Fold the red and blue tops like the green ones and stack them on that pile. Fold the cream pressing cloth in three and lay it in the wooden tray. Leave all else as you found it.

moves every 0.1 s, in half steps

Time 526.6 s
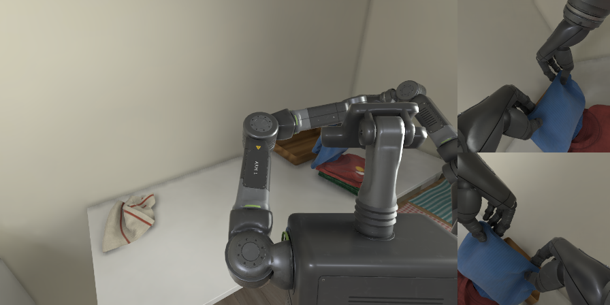C531 R617613493474593527436462567003t519536625i520554626m509553628r487548622l472549609e663614398 L594613475500593538499538407002t518462624i519442626m504447626r488453620l473451610e517584410

R526524463 L524524464
R524526464 L522528465
R523526467501500502500 L523528467501500502500e522528506
R521526468 L521528468
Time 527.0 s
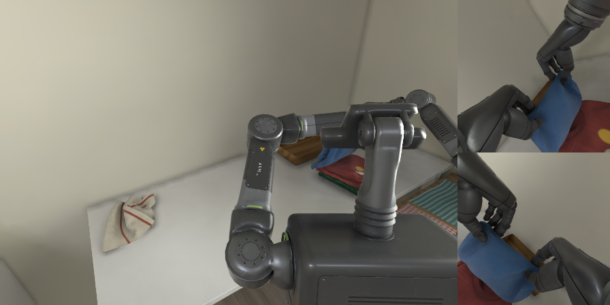C531 R622618486473592528435462566003t519536625i520554626m509553628r487548622l472549609e672619391 L599618468501592538499538408002t518462624i519442626m504447626r488453620l473451610e520586411

R520526469 L520526469502500499500
R519524472 L518524470
R517524473 L519524472
R518522474501500502500 L516520475
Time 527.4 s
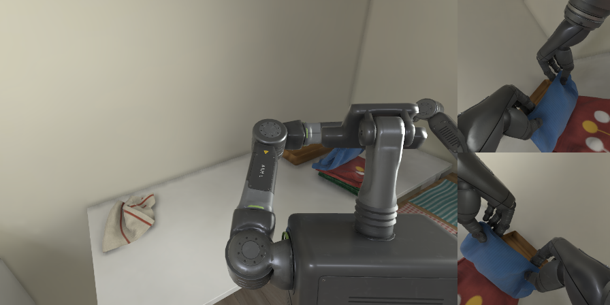C531 R627624480473592528436461566003t519536625i520554626m509553628r487548622l472549609e677623386 L604624462501592539499539408002t518462624i519442626m504447626r488453620l473451610e524590411

R516520475 L514520476
R515518478 L514518476503500501500
R512516480 L512518480
R510518481 L512518480
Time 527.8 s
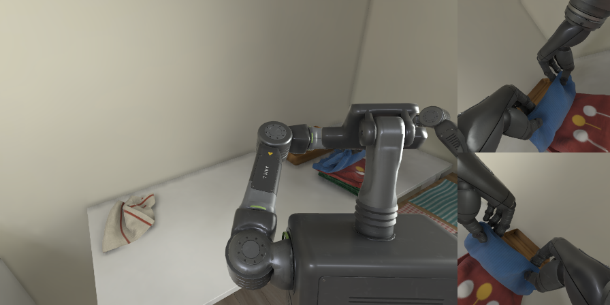C531 R630628476472592528436460566003t519536625i520554626m509553628r487548622l472549609e681626381 L607628458500592540499540408002t518462624i519442626m504447626r488453620l473451610e527591411

R510516481 L510516481
R511516483 L510516481
R511514483503500501500 L509514484e511524503
R508512485 L508514485e512530505
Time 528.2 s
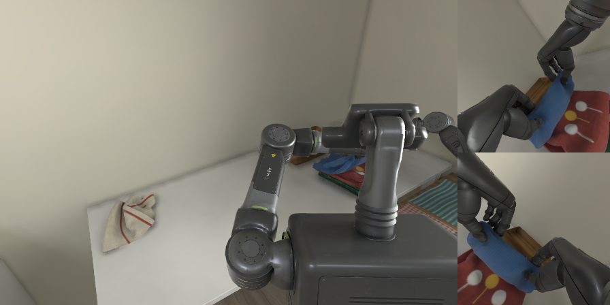C531 R632632473472591529436459566003t519536625i520554626m509553628r487548622l472549609e684628376 L609632455500591541499541409002t518462624i519442626m504447626r488453620l473451610e529594411

R504508491 L503508489
R500500496
hold
hold
hold
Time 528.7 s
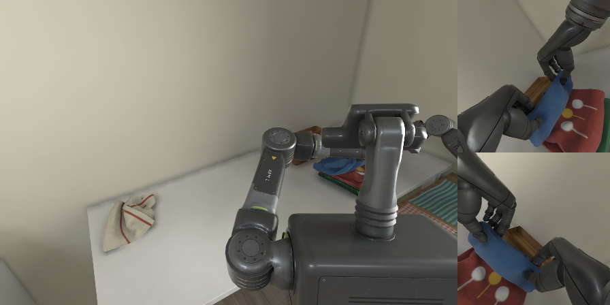C531 R633633471471591529436459565003t519536625i520554626m509553628r487548622l472549609e685629375 L610633454500591540499540409002t518462624i519442626m504447626r488453620l473451610e530596412

R502500495 L502500495
R504504491 L504504491502500499500
R507506487 L507508487
R508508486 L508508486
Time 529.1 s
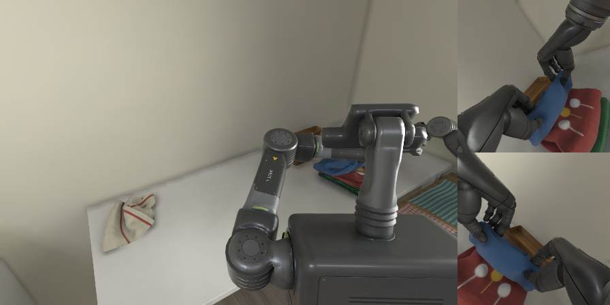C531 R635634470472591529436459565003t519536625i520554626m509553628r487548622l472549609e686629373 L611635452500591541499541409002t518462624i519442626m504447626r488453620l473451610e531597411

R510510485 L509510484502498499500
R509512484501500502500 L509512484
R509514484 L509516484502500499500
R510518485 L509516484
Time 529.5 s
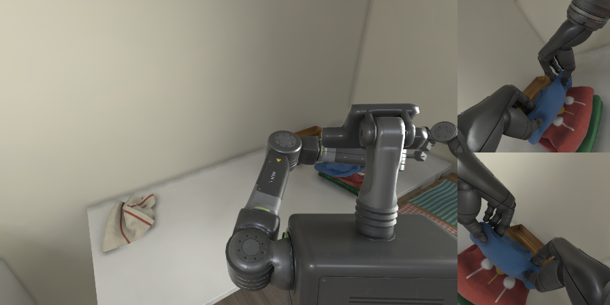C531 R637638467471591530437458565003t519536625i520554626m509553628r487548622l472549609e688630370 L614638450500591542499542409002t518462624i519442626m504447626r488453620l473451610e533599411

R508518486 L508518485502500499500
R507518487501500502500 L506518485502500499500e512524501
R505516488 L505518488502500499500e510528501
R504516491503500501500 L504514491502500499500e510530501
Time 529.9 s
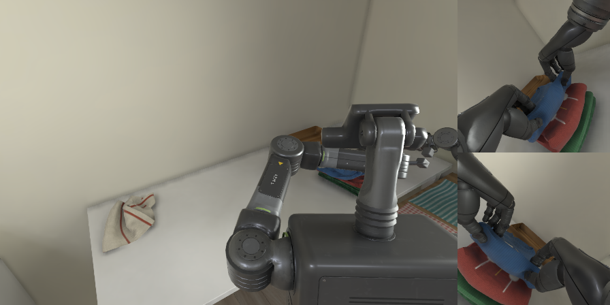C531 R638642465470590530437457565003t519536625i520554626m509553628r487548622l472549609e689632366 L615642447501590543499543410002t518462624i519442626m504447626r488453620l473451610e535602411

R502512492 L502514492503500501500
R502510495 L501510493
R500504496 L502506495502500499500
hold
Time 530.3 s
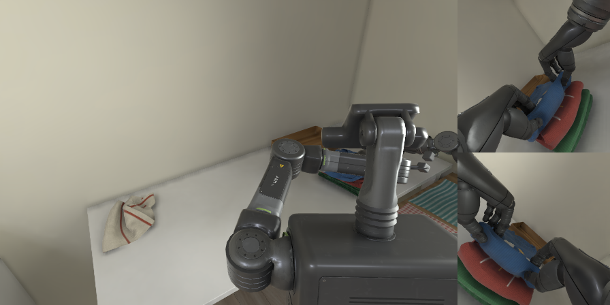C531 R639644465470590531437457565003t519536625i520554626m509553628r487548622l472549609e690633364 L616644447501590544499544410002t518462624i519442626m504447626r488453620l473451610e536605411

hold
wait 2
Rt501535483i499480491m496486493r500501500l500501500 Lt501468485i501521491m501510495r500499500l499499500
R499496498t499517493i500495497m496498496r499512502l498508502 L498496496t499487494i501507496m500498498r499488502l497490502
R501496497t497489500i501514500m498517499r499524502l498525502 Lt497513501i503486500m499482500r499476502l497476502
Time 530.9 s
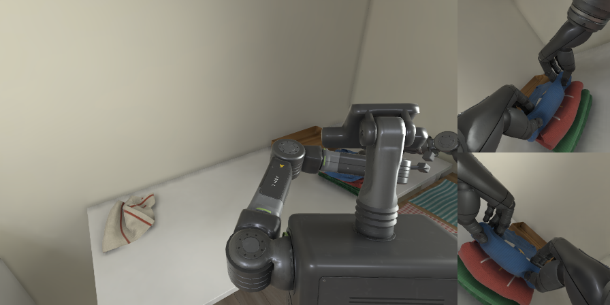C531 R639644465470590531437457565004t518536624i521555626m504554627r487551622l472551610e690633364 L616644447501590544499544410003t518462624i517442626m505445626r488450621l471449610e536605411

R500496496t497476500i500524500m500525500r499530500l501532499 L500496496t497527501i502481500m499477500r500468501l500470500
R500496496t497472500i500523499m500522498r501522499l502525498 L500494496t497529500i502478499m500475499l502479499
R500494496i500517499m499514498r502511498 L500494496498500501500t498519499i501485499m500485499
R502494495t500494499i500507499m500507498r501505499l501504499 L499494494t499506500i501493500m500494500l502494498
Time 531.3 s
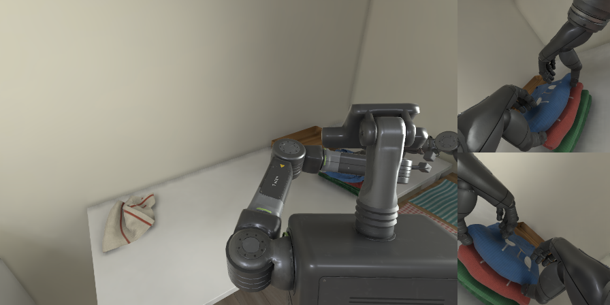C531 R639643464470590531437457565053t514511624i521580625m504579625r487580622l472583610e690632364 L616643446500590544499544410055t515489624i521419625m504419625r488418622l471420611e537605411

R502494495t501500500i500502500m500503500 Lt500499500i500499500
L500494496m500501500
R500496496l500501500 L500494496499502498500i500501500
R500496496t500501500 L500494496
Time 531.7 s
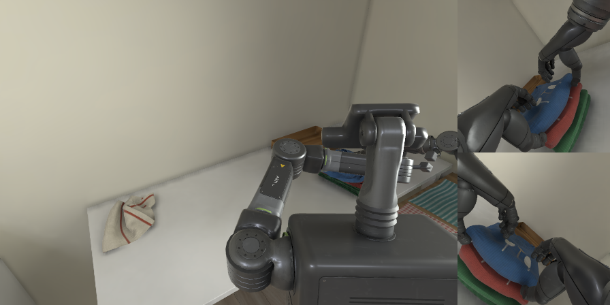C531 R640643464470590531437457565056t515511624i521582625m504582625r487582622l473584609e690632363 L617643445501590543499543410055t515488624i521418625m504418625r488418622l473416609e537605411

R500494496 L500496496
L500496496498500501500
R498494496497500499500 L500496496
hold
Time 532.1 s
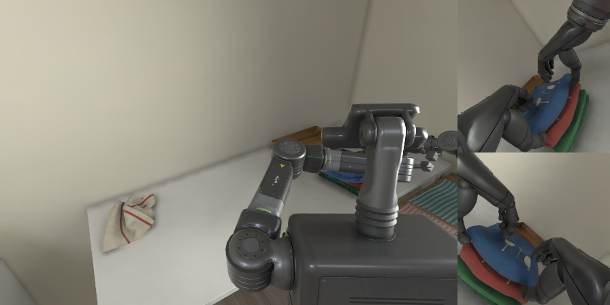C531 R640643463470590531437457565056t515512624i521582625m504582625r487582622l472585609e690632363 L617643445501591542498542409054t515488624i521418625m504418625r488418622l473416609e537605411

hold
hold
R499498498
R499492498 L499492498
R501480497498500496500 L500480496497500499500
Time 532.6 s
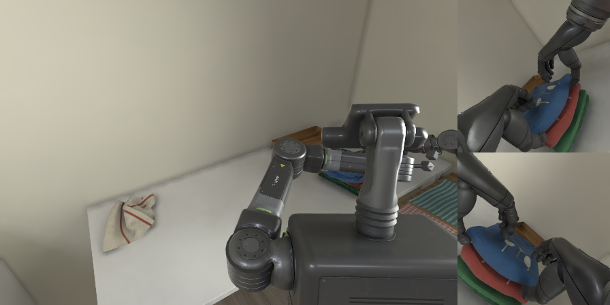C531 R640642463470591530437458565056t515512624i521582625m504582625r487582622l472585609e690632363 L617642445501591542498542409054t515488624i521418625m504418625r488418622l473416609e537605411

R503466496497500495500 L499466494493500499500
R503458496494500494500 L498458492491500500500
R503454496493500492500e495474521 L497454495491498500500e501470493
R502450499493500490500 L494450494490498499500e501456490
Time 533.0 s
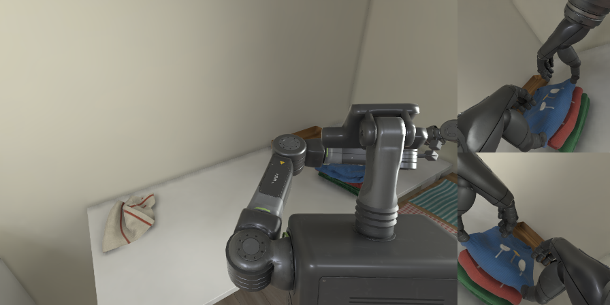C531 R641636463474593527435462566056t515512624i521582625m504582625r487582622l472585609e690628366 L617636444500593537499537407054t515488624i521418625m504418625r488418622l473416609e537601410

R503444501493500490500 L492444493488498499500e495444487
R500442504491502491500 L485440492488498499500e491444487
R500440509491504491500 L479440491488498499500e488442486
R498442513491504491500 L472442490488498499500e480444488
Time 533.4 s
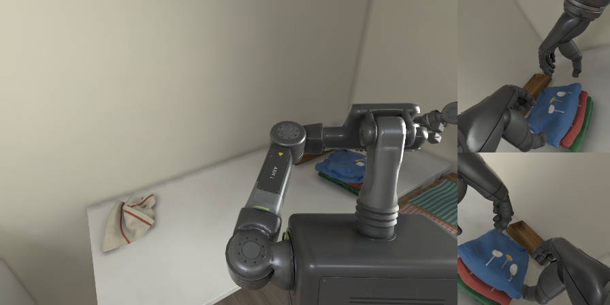C531 R642625464480596521434470569056t515512624i521582625m504582625r487582622l472585609e687622372 L615625442500595530500530405054t515488624i521418625m504418625r488418622l473416609e535590408

R496444514492504493500 L467444490488498499500e474444485
R496446514493504492500 L464446488488498499500e469444485
R497454515493504492500 L462456489489498501500e470446482
R495456516494502494500 L463458490491498500500e470450482
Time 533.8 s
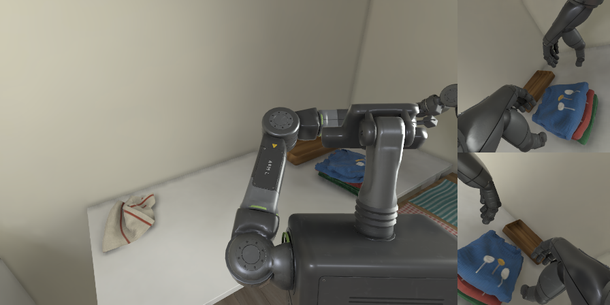C531 R642615467485598516435478573056t515512624i521582625m504582625r487582622l472585609e682616380 L608615440500598522501522402054t515488624i521418625m504418625r488418622l473416609e529579405

R494464515494502494500 L464464492493498499500e474462487
R494470515 L466470491493498499500
R495476512498502496500 L473478492
R497486506 L484486495
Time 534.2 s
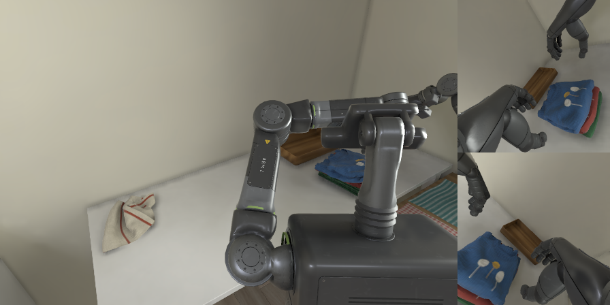C531 R642610470488598514435482574056t515512624i521582625m504582625r487582622l472585609e678611385 L602610439500598518503518402054t515488624i521418625m504418625r488418622l473416609e524573403

R498492501499500498500
hold
hold
R496498497
B500501506
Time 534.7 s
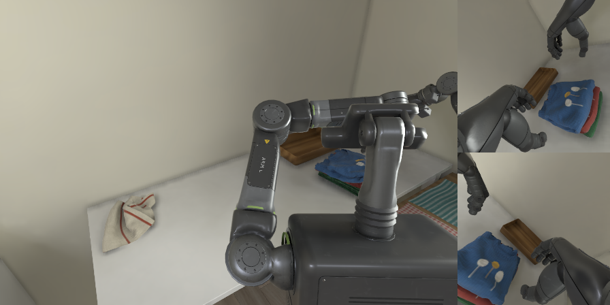C531 R642610470488598513435482574056t515512624i521582625m504582625r487582622l472585609e677610386 L602610439500598518503518402054t515488624i521418625m504418625r488418622l473416609e523573403

B501503517
B502505531
B503506544
B503508555
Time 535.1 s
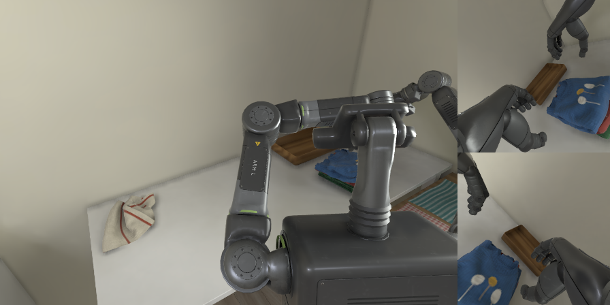C531 R627610477487598512429482568056t515512624i521582625m504582625r487582622l472585609e669610396 L590610443498598518511518402054t515488624i521418625m504418625r488418622l473416609e514573400

B503510563
B503511569
B503511574
B503511577
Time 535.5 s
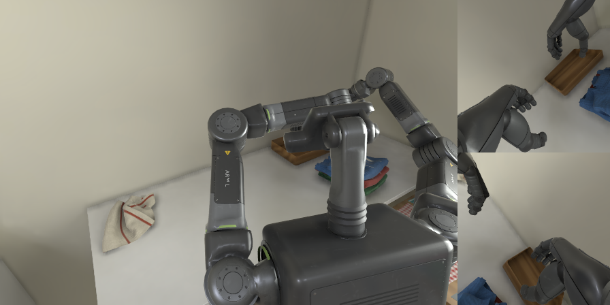C531 R593610487485598510418482555056t515512624i521582625m504582625r487582622l472585609e646610417 L563610447495598517527518406054t515488624i521418625m504418625r488418622l473416609e492573391

B504511576
B504511573
B503511568
B503509560
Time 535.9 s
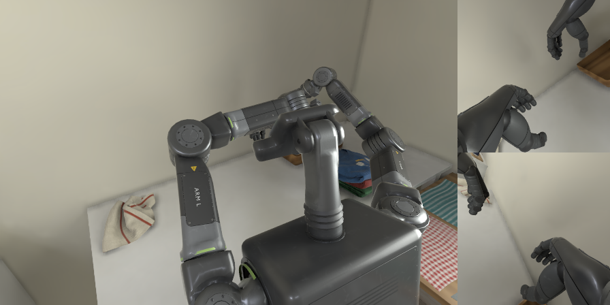C531 R544610492483598506407482533056t515512624i521582625m504582625r487582622l472585609e616610435 L524610446491598516550518415054t515488624i521418625m504418625r488418622l473416609e472573376

B502508551
B502506539
B501504526
B501501513
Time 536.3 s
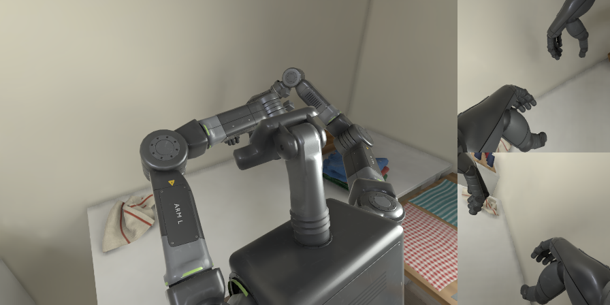C531 R519610489483598504404482521056t515512624i521582625m504582625r487582622l472585609e598610442 L505609441489598515560518422054t515488624i521418625m504418625r488418622l473416609e463573365

hold
hold
hold
hold
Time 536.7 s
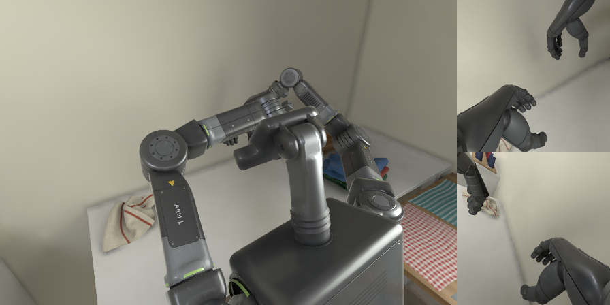C531 R519610489483598504404482521056t515512624i521582625m504582625r487582622l472585609e597610442 L505610441489598514560518422054t515488624i521418625m504418625r488418622l473416609e462573365

R486496483500502500500t500501500i500499500m500499500r500499500l500499500 L479498486t500499500i500501500m500501500r500501500l500502500
R475498470499506498500t500507500i500493500m500493500r500493500l500493500 L465498478499502498500t500493500i500507500m500507500r500507500l500508500
R467498461499508498500t500512500i500488500m500488500r500488500l500488500 L453498471t500488500i500512500m500512500r500512500l500513500
R464498458501508497500t500512500i500488500m500488500r500488500l500488500 L449498469499504498500t500488500i500512500m500512500r500512500l500511500
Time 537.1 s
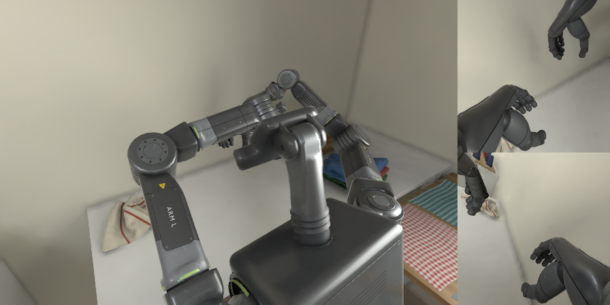C531 R515610485483599504404483524044t515517624i521576625m504575625r487576622l472578609e597611442 L499610438490598514560517422043t515482624i521424625m504425625r488424622l473424609e456573363

R464498458499510498500t499500500i500499500m499500500r500495500l500495500 L444498469497504499500t500498500i500501500m500501500r500506500l500504500
R464498458499510498500t500508498i500496499m500498499r500496500l500496500 L443498470497504499500t501487497i500506498m500503499r500504500l500502500e447504470
R460498456499510498500t500499500i500497500m500497500 L437500468497504499500t500499500i500503500m500503500e445506466
R456498453501510497500t500503500 L434500466t500498500e441506459
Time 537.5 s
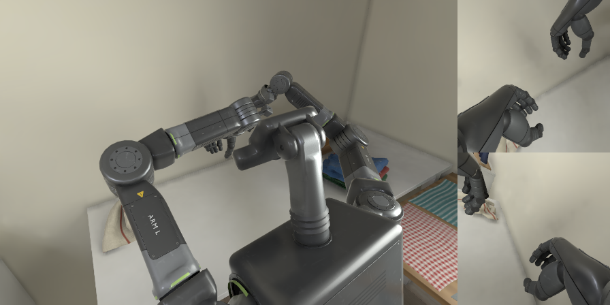C531 R509610479485599505406484530032t515524623i521570625m504571625r487569622l472571609e595610442 L490610433491599513558516420027t516473623i521431625m504430625r488431622l472429609e445574356

R452500449499512498500i500501500m500501500 L427502462497504499500t500495500i500503500m500502500e437512455
R451500447499512498500t501516497i500493498m500497499 L423502462496504497500t502479494i500510497m500505498e436514448
R449502448498512496500t500501500i500499500m500499500 L415502462496504497500t500499500i500501500m500501500
R446502447498514496500t500504499i500498500m500498500 L413502461496504497500t499507502i500497501m500499501
